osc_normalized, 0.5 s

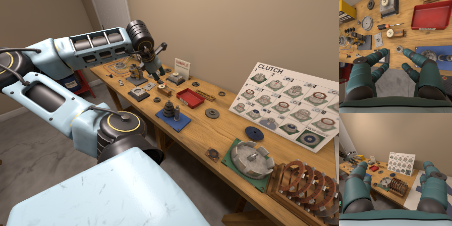R 334 -338 1349, 67 74 -7, 73 -68 -9, 112, tips 19 -66 131, 19 66 131, -19 66 131, -19 -66 131. L 306 561 1131, 38 47 -80, 26 -88 -40, 29, tips 19 23 131, 19 -23 131, -19 -23 131, -19 23 131. Base. Head 59 46. Camera 92 69 1395, 36 60 -72, 86 -51 0

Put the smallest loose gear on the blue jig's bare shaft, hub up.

[-0.002, -0.001, 0.000, 0.000, 0.000, 0.000, -1.00, 0.000, 0.000, 0.000, 0.000, 0.000, 0.000, 0.000, 0.000, 0.000, 0.000, 0.000, 0.000, -0.026, 0.092, -0.516, 0.095, -0.133, 0.155, 0.48, 0.000, 0.000, 0.000, 0.000, 0.000, 0.000, 0.000, 0.000, 0.000, 0.000, 0.000, 0.000, 0.000, 0.000, 0.000, 0.000, 0.000]
